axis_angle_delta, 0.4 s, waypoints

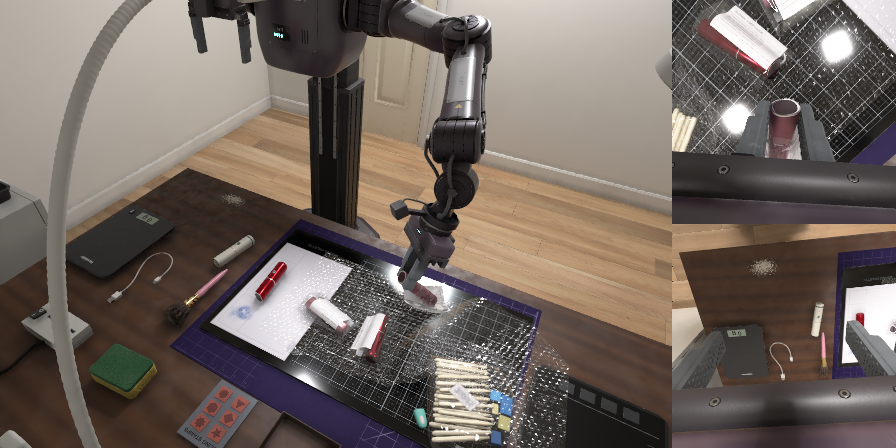R 442 40 417, 0 0 -100, 0 100 0, 110. L 563 545 105, 29 -21 -93, -77 -64 -10, 25. Camera 1142 709 716, -68 -38 -63, -50 87 1

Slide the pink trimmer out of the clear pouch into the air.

right position: 0.0 0.0 0.0
left position: -0.2 0.4 0.6; rotation: -0.82 -0.56 0.13 5.1; gripper: 0.0
